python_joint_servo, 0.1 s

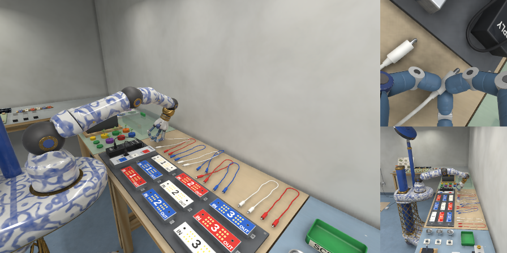R joints -5 70 21 46 -3 88 -82, 567 187 32, -45 17 -88, -11 96 25, 9, tips 0 -12 132, 10 5 129, -11 9 132. Torso joints 570. Base. Camera 53 -718 538, 62 69 -37, 75 -66 1
arm.servo_j([-0.086, 1.227, 0.373, 0.810, -0.053, 1.539, -1.440])
arm.gripper.move(0.009)
arm.move_thumb(0.000, -0.012, 0.132)
arm.move_index(0.010, 0.005, 0.129)
arm.move_middle(-0.011, 0.009, 0.132)
torso.move(0.570)
base.move(0.000, 0.000, 0.000)

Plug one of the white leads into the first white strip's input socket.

arm.servo_j([-0.058, 1.131, 0.383, 0.909, -0.068, 1.465, -1.485])
arm.gripper.move(0.005)
arm.move_thumb(0.000, -0.009, 0.130)
arm.move_middle(-0.009, 0.006, 0.130)
